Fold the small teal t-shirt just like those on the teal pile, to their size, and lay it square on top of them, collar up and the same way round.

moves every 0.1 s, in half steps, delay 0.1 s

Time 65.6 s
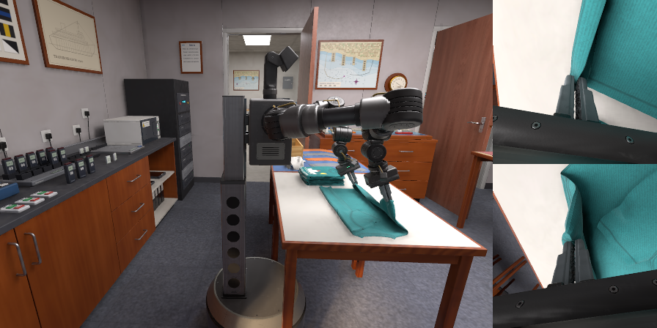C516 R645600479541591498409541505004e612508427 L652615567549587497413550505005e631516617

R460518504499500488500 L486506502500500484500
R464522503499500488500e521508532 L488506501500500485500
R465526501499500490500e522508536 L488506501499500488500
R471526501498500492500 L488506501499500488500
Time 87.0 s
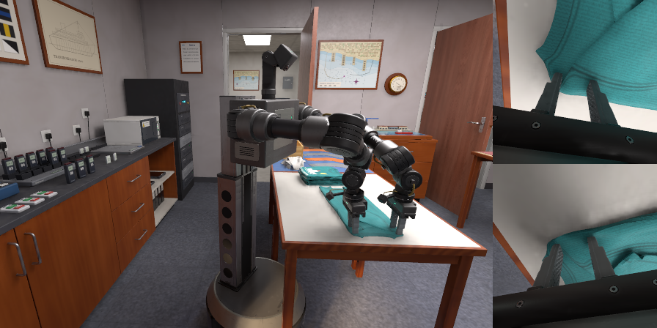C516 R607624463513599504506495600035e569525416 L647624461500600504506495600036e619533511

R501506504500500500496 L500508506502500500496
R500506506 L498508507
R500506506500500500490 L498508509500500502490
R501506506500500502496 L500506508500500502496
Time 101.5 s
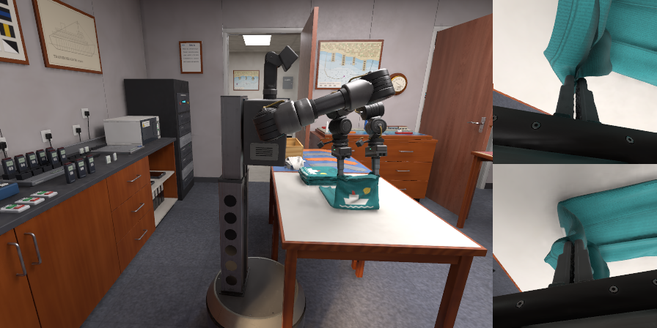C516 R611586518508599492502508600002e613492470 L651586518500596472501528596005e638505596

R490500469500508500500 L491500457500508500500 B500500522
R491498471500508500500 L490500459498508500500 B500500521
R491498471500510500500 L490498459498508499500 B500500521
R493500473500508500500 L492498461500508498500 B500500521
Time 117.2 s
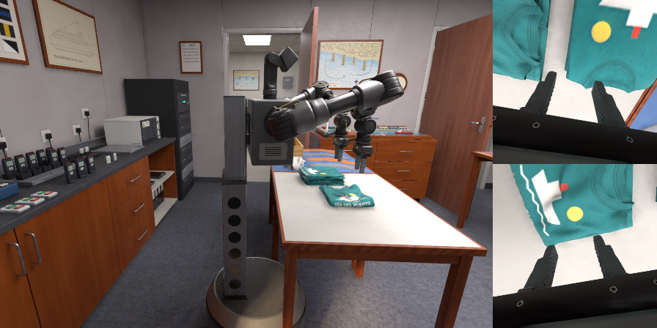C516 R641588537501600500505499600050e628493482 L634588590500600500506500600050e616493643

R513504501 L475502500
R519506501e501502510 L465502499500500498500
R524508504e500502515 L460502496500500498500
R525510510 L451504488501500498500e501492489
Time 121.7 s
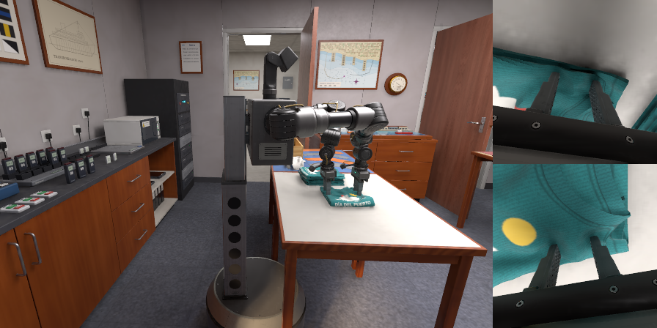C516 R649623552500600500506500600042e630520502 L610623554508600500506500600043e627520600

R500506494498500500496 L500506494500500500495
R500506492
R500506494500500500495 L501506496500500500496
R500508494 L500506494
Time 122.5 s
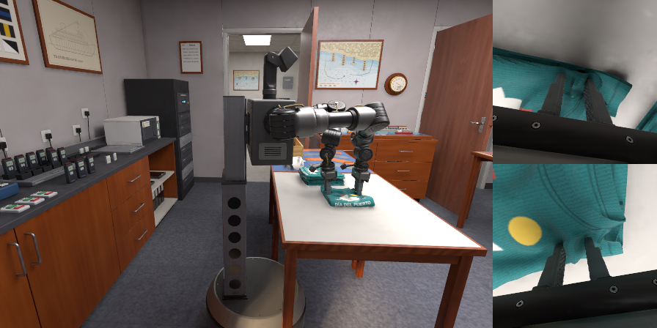C516 R649623550500600500506500600027e631520500 L610623552508600500506499600027e627521598

R500506492498500500495 L500506494500500500495
R502508491 L500506494
R502508491498500500495 L501506496500500500495
L500506494
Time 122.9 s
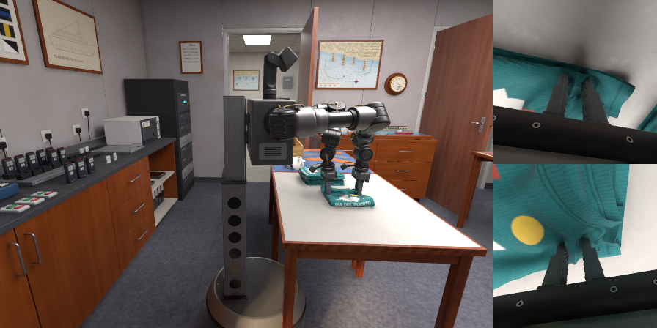C516 R649623549500600500506500600020e631520500 L610623551508600500506499600020e627521597

R500508494500500500494 L501506496500500500494
hold
hold
hold
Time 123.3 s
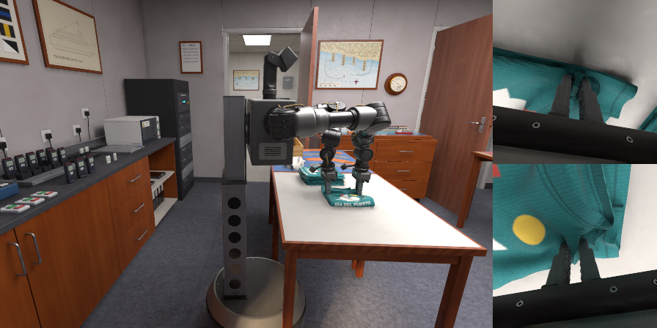C516 R649623548501600500506500600013e631520499 L610623550509600500506499600013e627521596

R501508496498500500493 L500506498499500502494
R501508496498500500493 L500506498499500502494
R501508498498500500495
R501508498500500500495 L500506498500500500500
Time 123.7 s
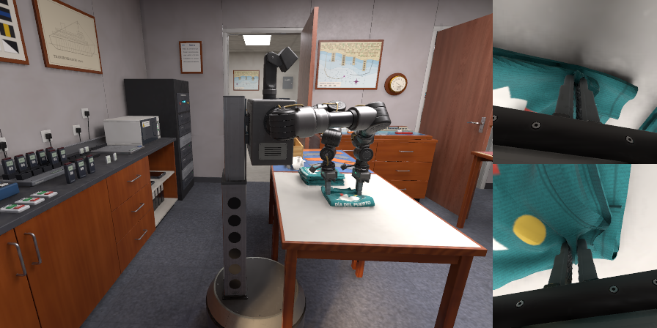C516 R649623548501600500506500600009e631520499 L610623551508600500506500600006e627521597

R501508496
L501506498500500500490
hold
hold
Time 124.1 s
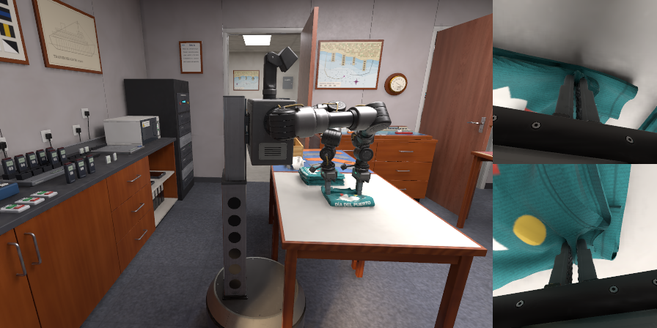C516 R649623548501600500506500600008e631520499 L610623550509600500506500600005e627521596

hold
hold
L500508500
hold
L500506498
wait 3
R501500496499500502500 L501498498
R501490496 L501490498499502502500
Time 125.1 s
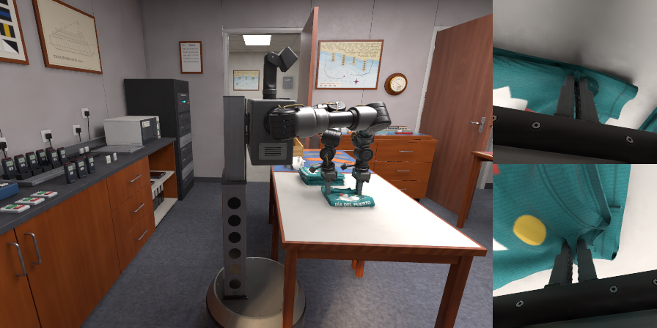C516 R649623548501600500506500600008e631520499 L610623550509600500506500600005e627521596

R501484496 L500484498
R501480498 L500480498
R500476498 L500476498
R500476498 L500478498
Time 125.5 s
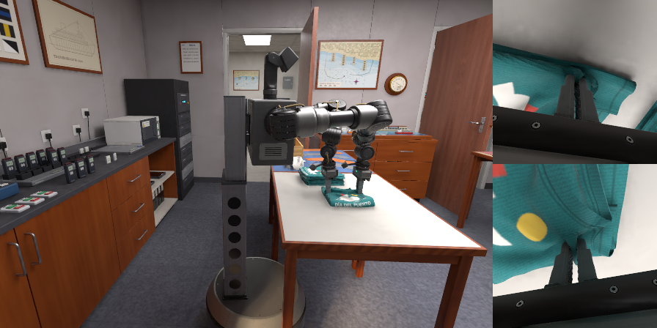C516 R649620547500600500506500600008e631518498 L610620550508600499506500600005e627518597

R500480498 L500480498
R502486500 L500486498
R500492500 L500492498
hold
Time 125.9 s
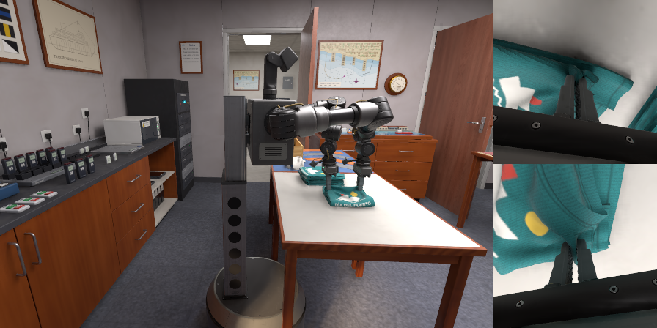C516 R649616547500600500506500600008e631515497 L610615550508600499506500600004e626515598

hold
hold
hold
R500508500500500502500 L499508502504500501500
R499516502501500504500 L499516502507498502500
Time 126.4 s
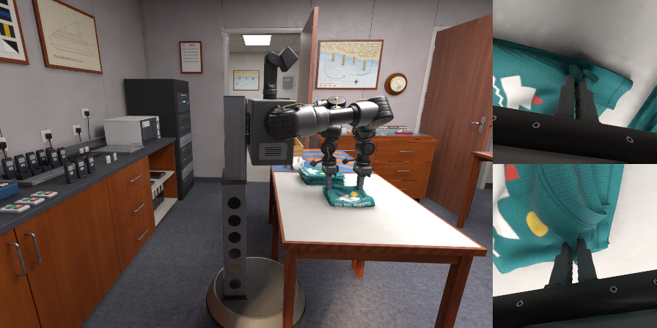C516 R649615547499600500506500600008e631514497 L610615550508600499506500600004e626515597

R499522504500500506500 L499520502509498502500
R501524504500500506500 L499522504509500502500
R501524504501500506500 L499522504507500504500
R501520504501500506500 L500518502507500504510
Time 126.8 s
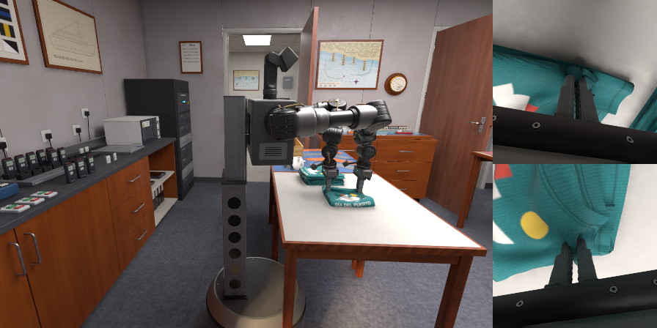C516 R649620548495600500506501600008e631518499 L610620550506600506506494600004e626518594

R500512502500500506500 L503510503515500502500
R498504500500500506500 L504502507521500503518
R498502500501500504500 L503496512523498502500
R500502500 L502496514520498499518
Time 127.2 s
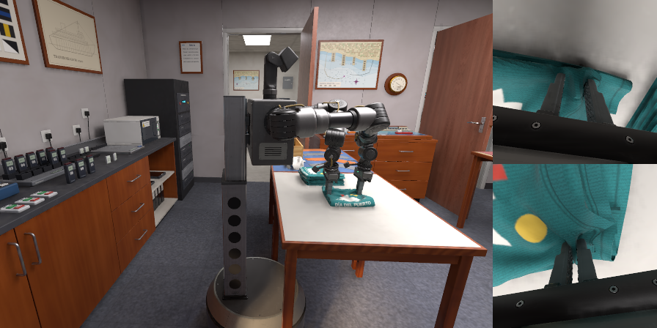C516 R649622548490600500506501600008e631521500 L611621552503598517506483598029e625519588

L502496516514500498500
L501494518508500500520
L501496520
L501496518
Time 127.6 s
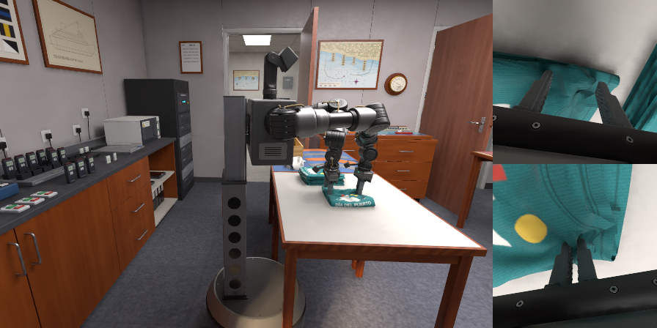C516 R649622548490600500506500600008e631521500 L611620555503596526505474596063e624518583

L501498512
hold
hold
hold
L500502502494502500500
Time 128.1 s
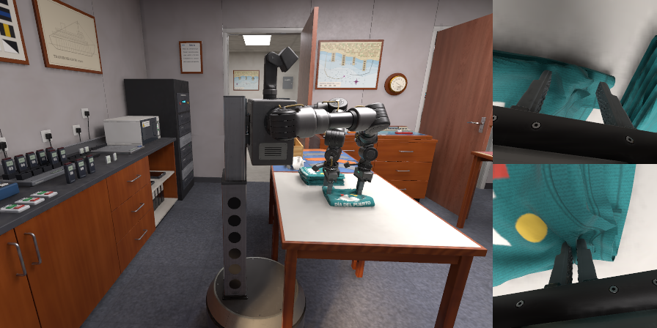C516 R649622548490600500506500600008e631521500 L611620557503596526505474596063e624517585

L503506503484502500500
L503508505474500503493
L503510505468500502500
L501510504468502502500
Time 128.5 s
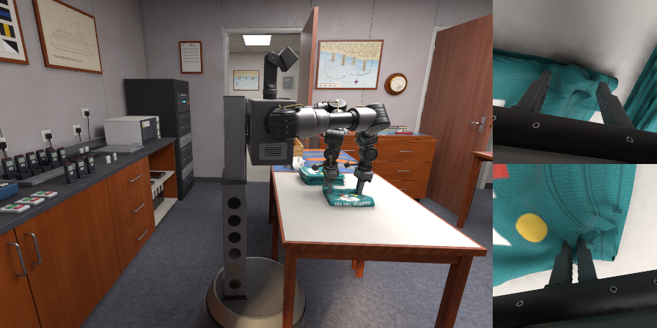C516 R649622548490600500506500600008e631521500 L611620557503599516506484599063e626518594

L500510502469502502500
L500510500478500502497
L500508500490500501490
L500508500
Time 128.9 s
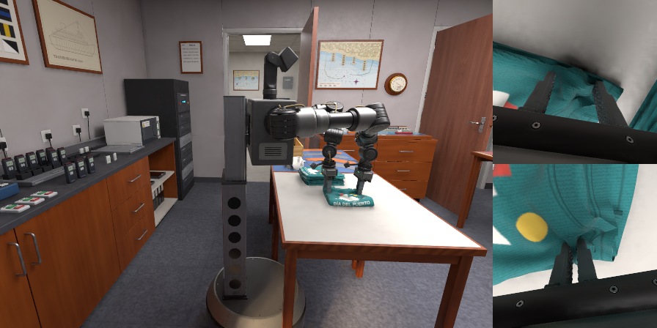C516 R649622548490600500506500600008e631521500 L612623558502600494507506600053e628522611

L500506500500500500509
hold
hold
hold
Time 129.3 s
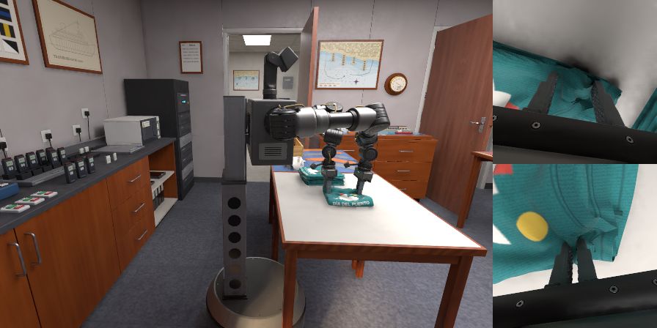C516 R649622548490600500506500600008e631521500 L612623558502600493507507600054e628523613

L500504500
L500506500
hold
L500506500
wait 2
L500506500500500500496
L501506496500498502500
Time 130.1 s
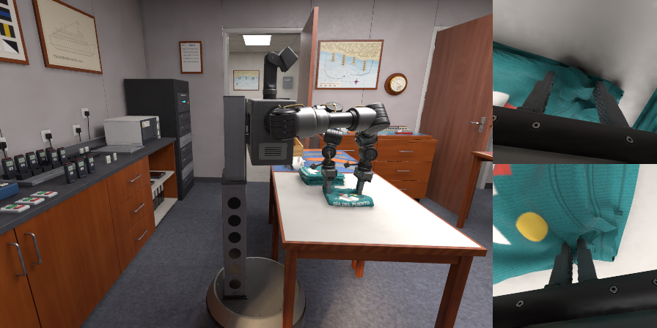C516 R649622548490600500506500600008e631521500 L612623558502600493507507600055e628524613

L500506492502498501495
L500506492
L500508494500500500496
L500506494498500500500
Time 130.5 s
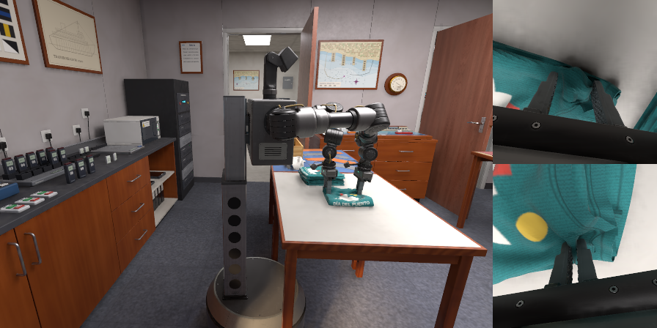C516 R649622548490600500506500600008e631521500 L611623557501600493506506600046e628524611

L501506496498500500496
L500508494
L500506494500500500496
L500506494498500500500
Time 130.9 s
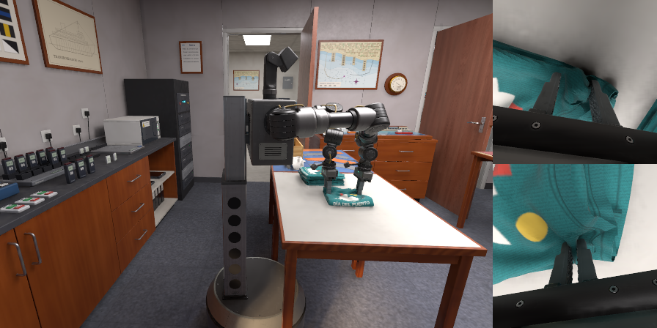C516 R649622548490600500506500600008e631521500 L611623556501600492506508599039e628524612

L501508496498500500495
L499508496
L499506496498498500496
L500508494
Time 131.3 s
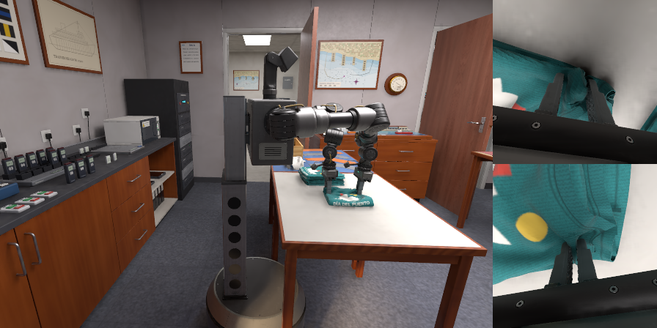C516 R648622548490600500506500600008e631521500 L611623555501600490506509599031e628524612

L500508494498500500495
L500506494
L499506494496500501494
L500508494
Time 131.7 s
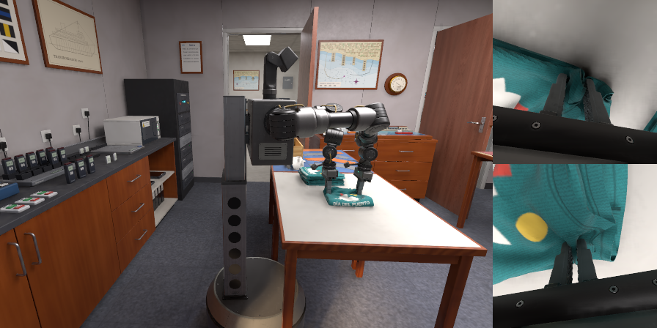C516 R648622548490600500506500600008e631521500 L611623554501599489506511599024e628525612

L499508496496500501495
L499506494
L499508494498500500494
hold
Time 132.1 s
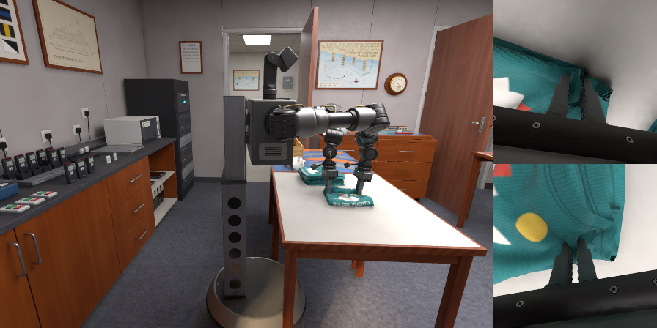C516 R649622548490600500506500600008e631521500 L611623553501599486506514599016e628526614

L499506496500500500493
L500508498500500500493
L500508498500500500495
L500506498500500502495
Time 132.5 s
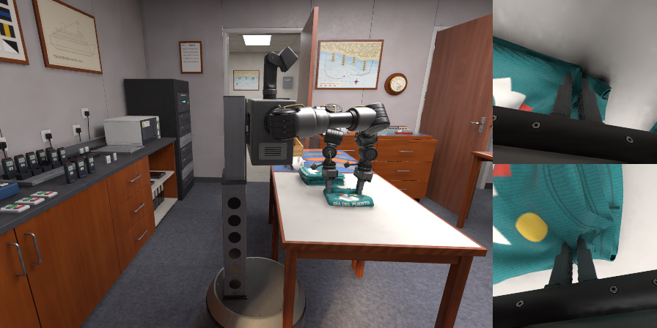C516 R649622548490600500506500600008e631521500 L611623552501599485506515599010e628526614

L500508498500500502495
hold
hold
L500506498
hold
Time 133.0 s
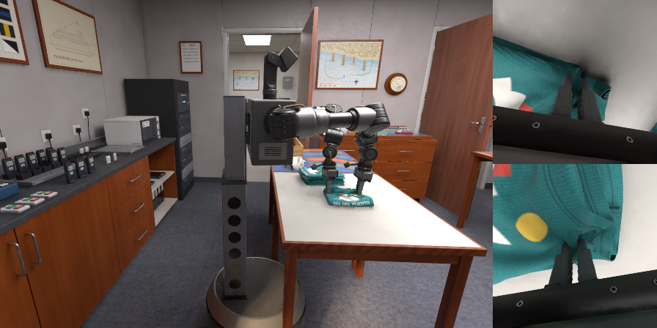C516 R649622548490600500506500600008e631521500 L611623552501599485506515599009e628526614

hold
R500494498 L500498498502502500500
R501486496502500501500 L499486496503502497500
R501478496 L499478494
R499472496500500500500 L498472492504500499500
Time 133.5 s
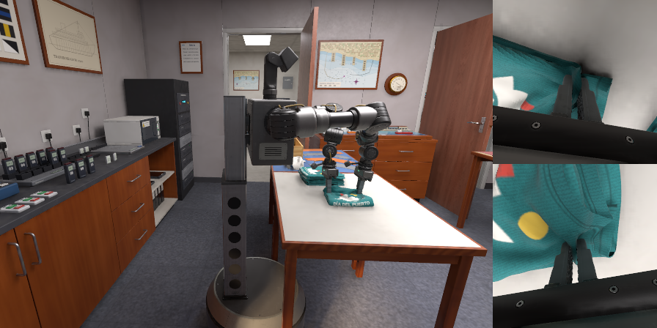C516 R649620548490599501506500600008e631520499 L611621552502599486507514599009e628524613

R499466494500500498500 L498468492506500499500
R500464494 L499464494508500498500
R499462490 L498460490508500498500
R499456490500500498500 L498456486508500498500
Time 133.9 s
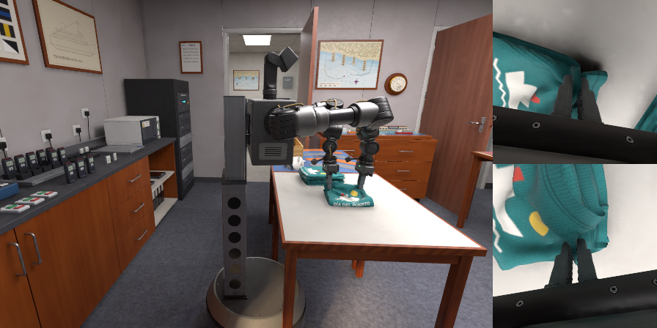C516 R649613546491600501506500600008e631515497 L611614551503599490507510599009e627518609

R498454486 L498454484508500498500
R498452484500500498500 L497452482510500499500
R497452482500500498500e495458479 L497450480510500499500
R499448482 L496448478510500498500
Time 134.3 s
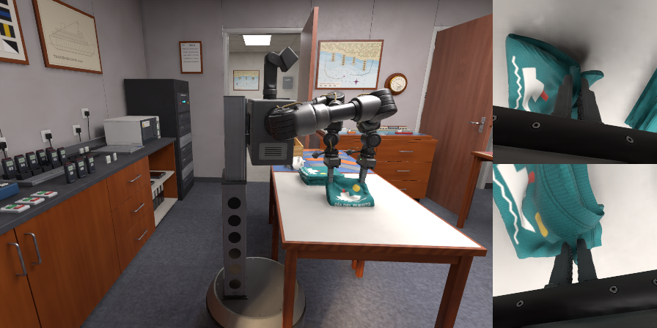C516 R648603544492600501506500600008e631508492 L611604547504600496507504600009e626509602

R499448482500500498500 L497446482
R498446486 L500446484e483450484
R499446488 L499446488502500500500
R499446490 L499446490
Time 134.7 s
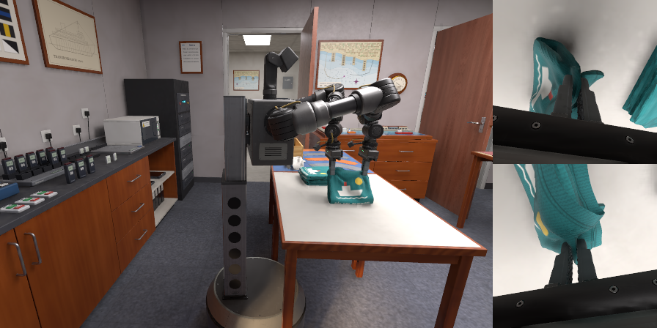C516 R648592540494600500506500600008e629499488 L610592543505600500507500600009e623498596

R500448492 L500448492
R498450492 L500450494
R499452496 L499452496
R500454500 L500454500
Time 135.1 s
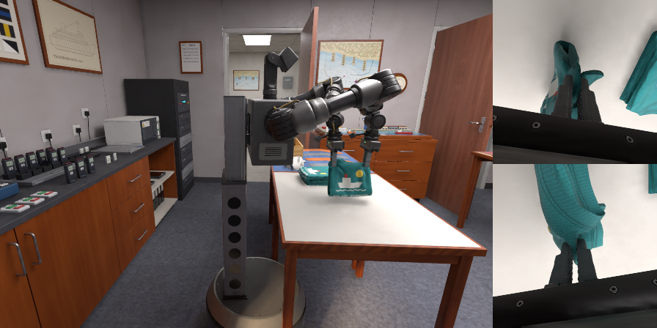C516 R648581538494600500506500600008e627491485 L610581541506600500506500600009e620490596

R500458502 L498458500
R501462504 L499462502e481460507
R499466504 L500468502e479456505
R499470502 L500470502e481462507
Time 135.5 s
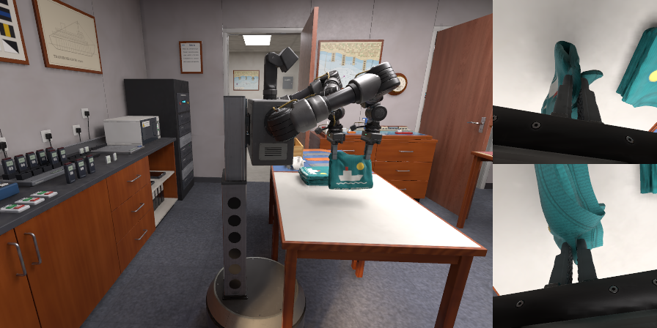C516 R648572538493600500506500600008e624486485 L610573542506600500507500600009e617482598

R499474502 L499474502e485472508
R501480504 L499480504
L501490504
hold
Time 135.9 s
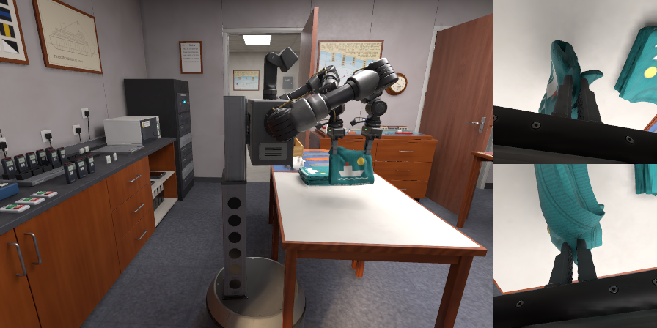C516 R648567539494600500506500600008e623482486 L610568542505600500507500600009e613476600

R500500498
L500500498
hold
hold
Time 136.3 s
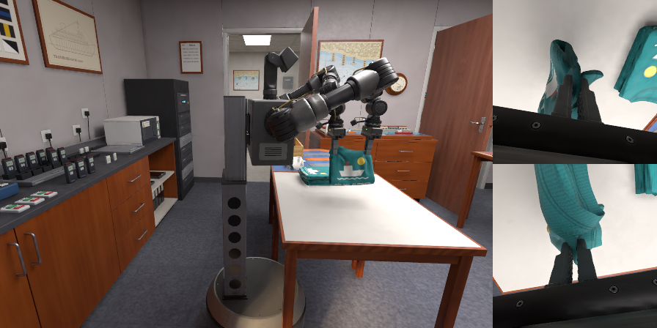C516 R648567539493600500506500600008e623482486 L610568542505600500507500600009e613476600

hold
hold
hold
hold
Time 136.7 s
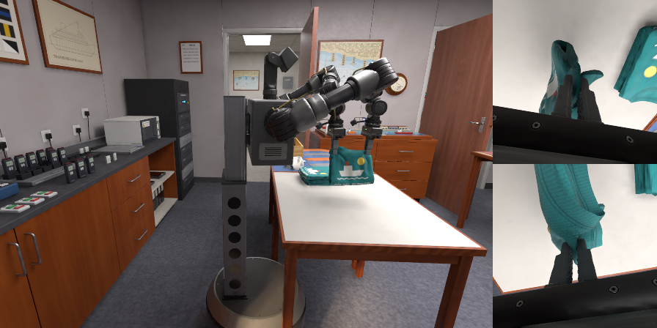C516 R648567539493600500506500600008e623482486 L610568542505600500507500600009e613476600

hold
B500500501
B500500510
B500500525
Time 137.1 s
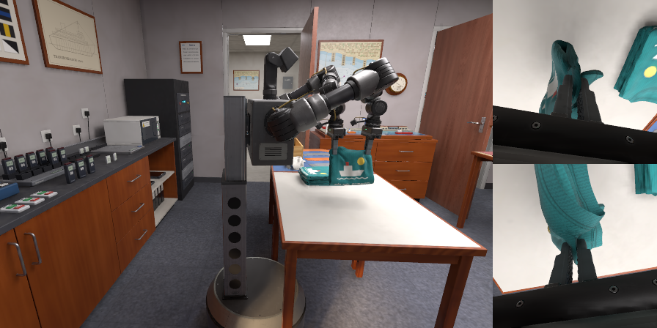C516 R648567539493600500506500600008e623482486 L610568542505600500506500600009e613476600

R499500504 L499498504 B500500541
R500500508 B500500553
L500500506500498500500 B500500563
L499500502 B500500568
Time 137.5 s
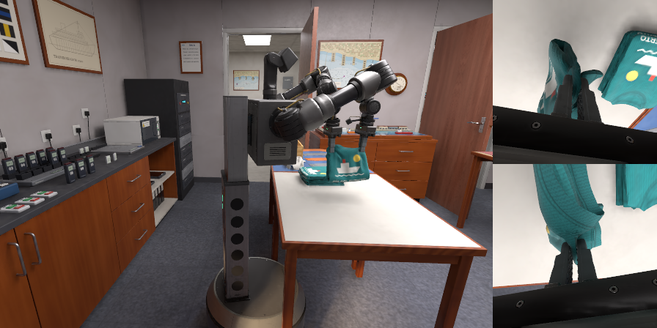C516 R648567557493600499492500600008e629482498 L610567555505600501493500600009e606476610

B500500569
R500498498 B500500567
B500500558
B500500547
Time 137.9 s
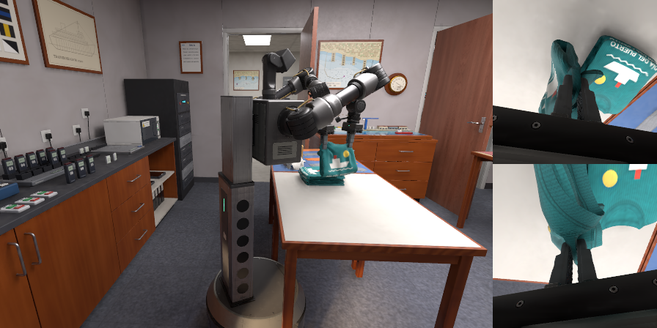C516 R642567583494600498472500596008e636482522 L605568574505600502472499596009e591476627

B500500534
B500500518
R501500496 L501500496
R502500493 L501500496500500500500
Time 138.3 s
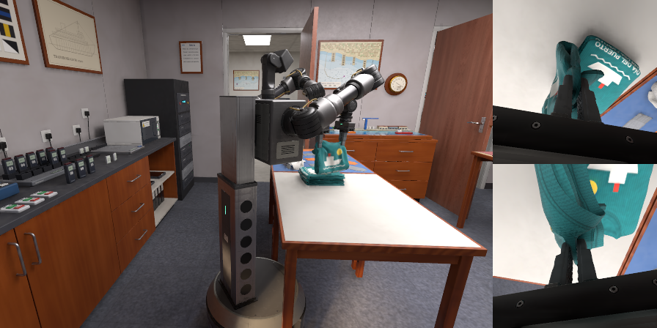C516 R638567594494600497464500593008e637482535 L602567581505600502464500593009e582476634

R501500496
hold
hold
hold
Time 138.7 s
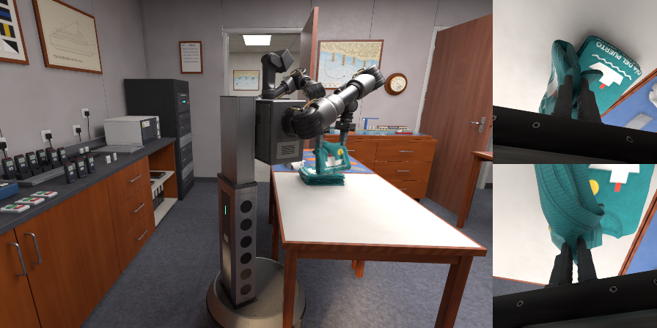C516 R639567593494600498465500593008e638482534 L603568581505600502465500594009e582476634

hold
R500500498500504500500 L497498503500504500500
R499500496500510498500e499494496 L494496510500510500500
R497500497500512498500e497488495 L491496515498512500500
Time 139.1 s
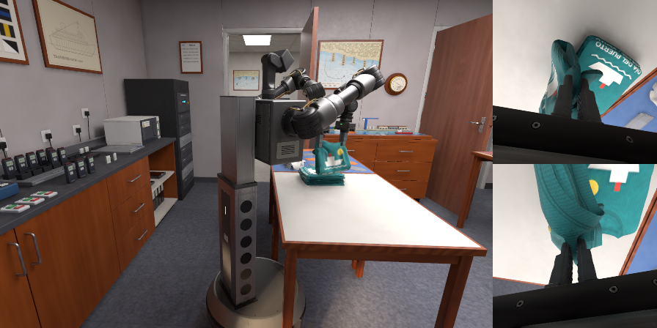C516 R639567593494600498467500594008e638482534 L602567581505600502467500594009e582476635

R496500499500514500500 L490498517498514500500
R495500497500516500500 L490500517500516500500
R495500495500518500500 L490500517500518500500
R494500493500520500500e502498491 L490498519500520500500
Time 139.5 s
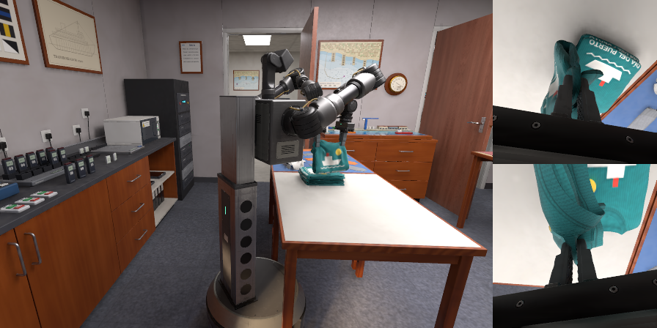C516 R638567592494600498478500597008e638481533 L600567585505600501478500598009e580475639

R492500494500522500500 L489500523500522500500
R490498494500524500500 L489500528500524500500
R490498494500524500500 L487500528500524500500
R490500494500526500500 L489500528500526500500
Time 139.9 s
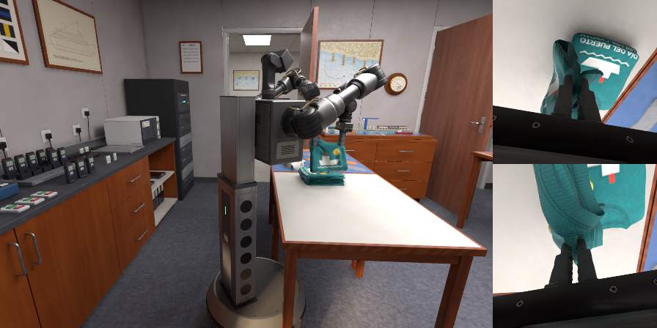C516 R636567591494600499494500600008e639481531 L598567590505600500494501600009e578475644

R488500493500528500500 L489500530502528501500
R484500494500530500500 L489498532502530501500
R484500494500532500500 L490498534500532500500
R482500492500532500500e499492490 L490500534500532500500
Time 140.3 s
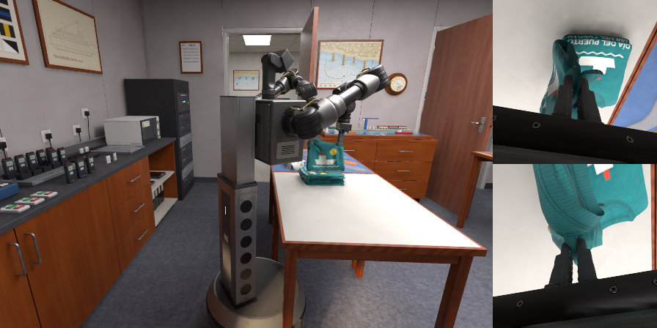C516 R633567590494600501515500599008e640483529 L596567596505600500515500599008e574475651

R480498493500532500500e496484491 L490500535500532500500
R478498493500534500500e498488492 L492500535500534500500
R478500493500534500500 L494500534500534500500
R476500494500534500500 L496500534500534500500
